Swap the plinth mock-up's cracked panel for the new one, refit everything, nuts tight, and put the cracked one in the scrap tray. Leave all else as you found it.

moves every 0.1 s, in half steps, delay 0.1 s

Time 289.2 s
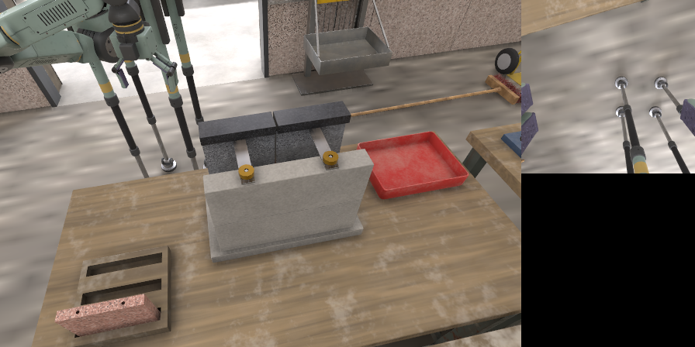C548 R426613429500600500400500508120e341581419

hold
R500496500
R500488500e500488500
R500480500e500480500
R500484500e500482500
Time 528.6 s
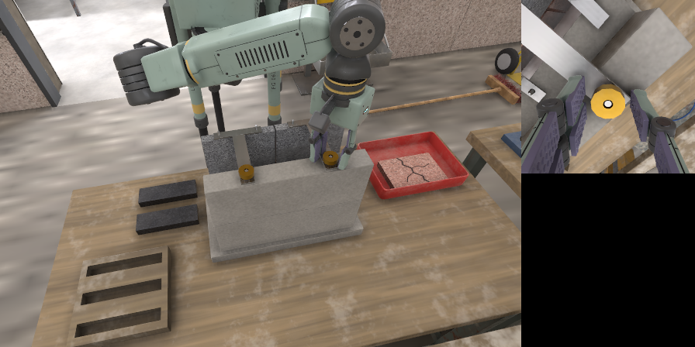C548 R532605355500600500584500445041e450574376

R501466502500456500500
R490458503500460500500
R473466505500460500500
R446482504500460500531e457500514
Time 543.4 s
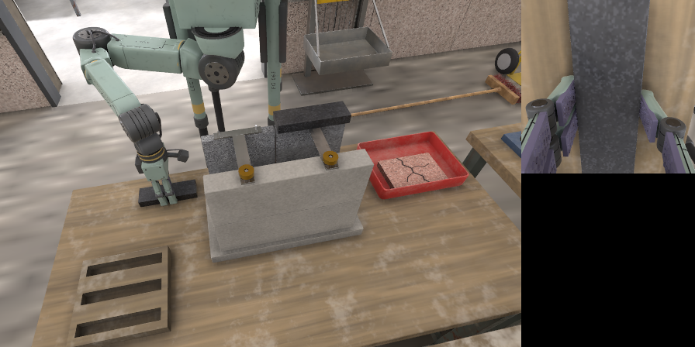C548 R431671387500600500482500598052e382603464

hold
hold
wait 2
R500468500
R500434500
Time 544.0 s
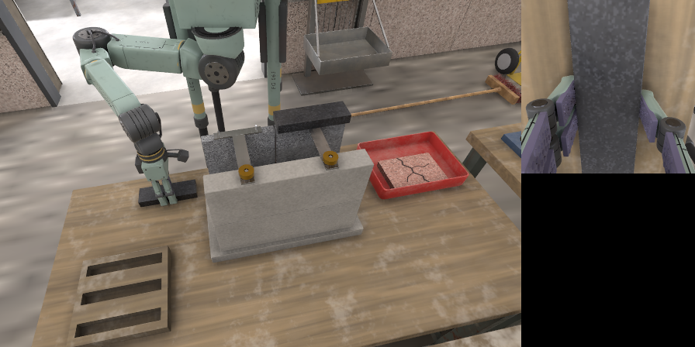C548 R431671387500600500482500598051e382603463

R497404499
R498388501
R500380500
R502382499
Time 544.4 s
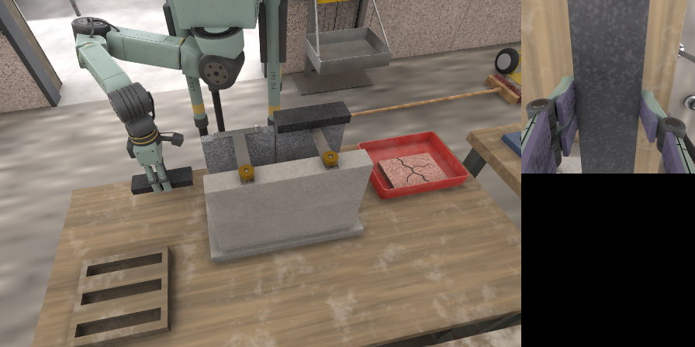C548 R431654387500600500482500598051e384595465

R500384500
R499380498
R500382500
R502386499
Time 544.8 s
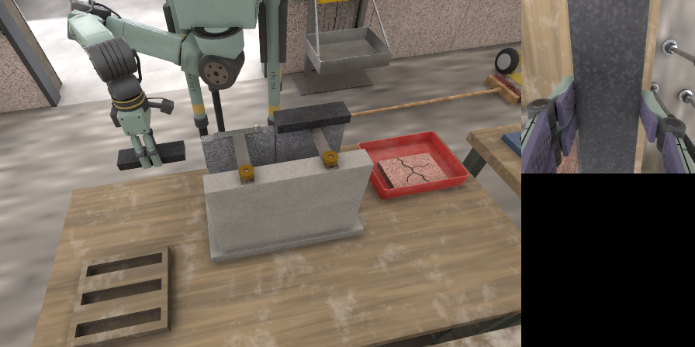C548 R431630388500600500482500598051e387584465

R514388497
R530394493e513458461
R560416489e505480427
R586444486e502490406
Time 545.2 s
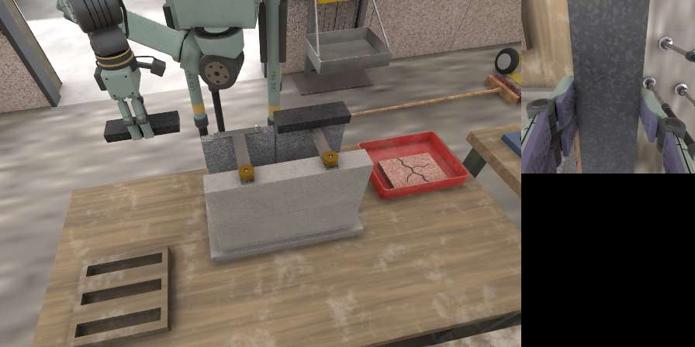C548 R434606387500600500482500598051e390574461

R603474481e510488400
R611490482e520478406
R615500482e533464417
R616502479e539466411
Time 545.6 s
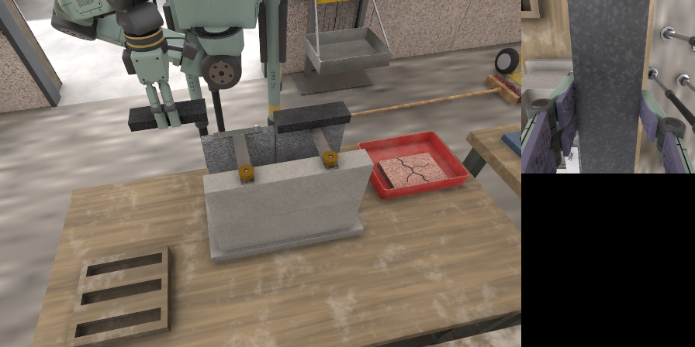C548 R453599384499600500482500598051e392571441

R614502480e543476407
R610502480e547486400
R594504484e544496409
R570506488e535506425
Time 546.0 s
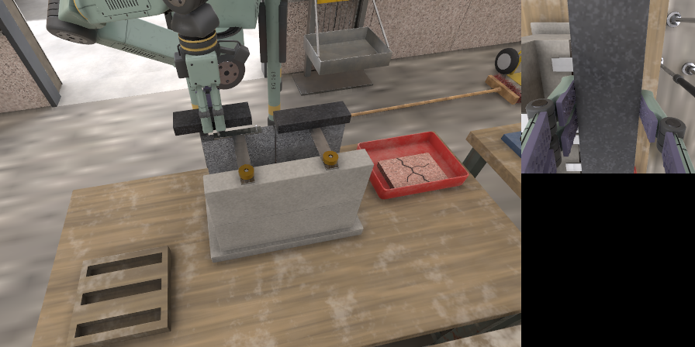C548 R477600380499600500482500598051e402565422

R539504493e520510456
hold
hold
hold
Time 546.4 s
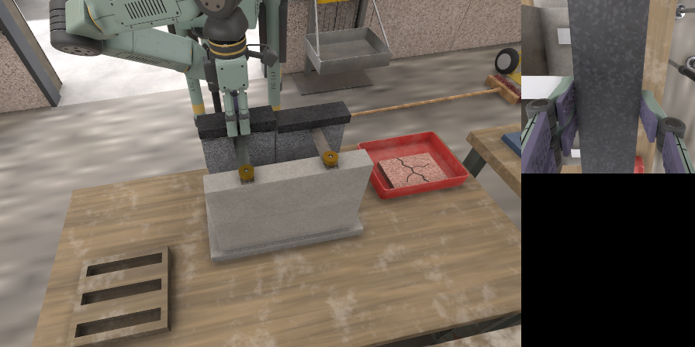C548 R487601379500600500482500598051e407566412

R500506500
R500514500
R500520500
R500520500
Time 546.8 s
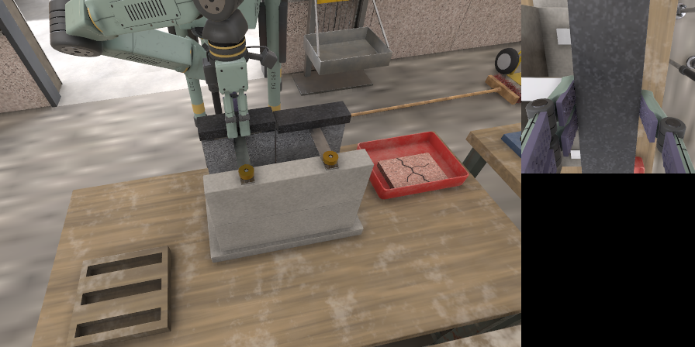C548 R487603379500600500482500598051e406567412

R500512500
hold
hold
R500502500500500500517
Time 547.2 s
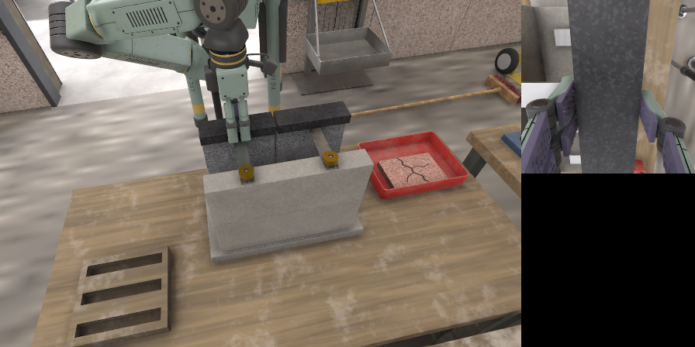C548 R487605379500600500482500598051e406568411

hold
hold
hold
hold
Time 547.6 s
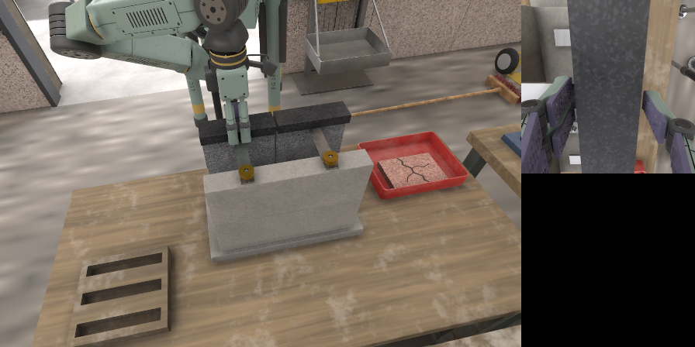C548 R487606379500600500482500598067e406568411

hold
R500488500
R500466500
R497454506
